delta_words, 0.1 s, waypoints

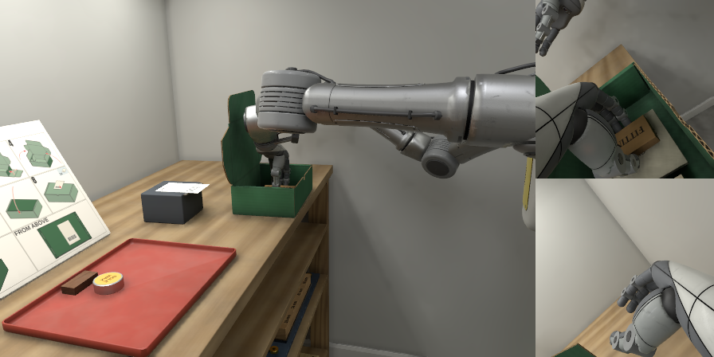R 16 188 1412, -80 26 -53, -55 0 83, 37, tips 14 25 134, 25 77 135, 6 78 135, -11 78 131. L 22 346 1186, 1 100 1, -26 1 -96, 39, tips 14 -23 134, 25 -78 135, 7 -78 135, -11 -78 131. Base. Camera 1226, -1 26 97, 100 4 0

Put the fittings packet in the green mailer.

R right 0 cw 1 close 1t500500500i500499500m500501501r500499500 L up 14 open 10t499506500i500495500m500494500r500493500 B500500500
